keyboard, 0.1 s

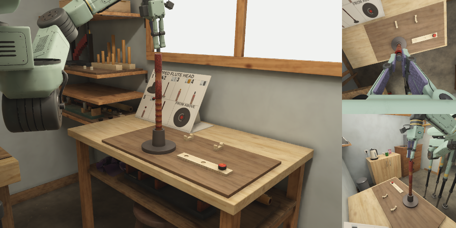R -49 24 1125, 13 99 8, 51 0 -86, 13. Base. Camera 1190, 0 25 97, 100 0 0

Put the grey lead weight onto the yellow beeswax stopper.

> f4 x6
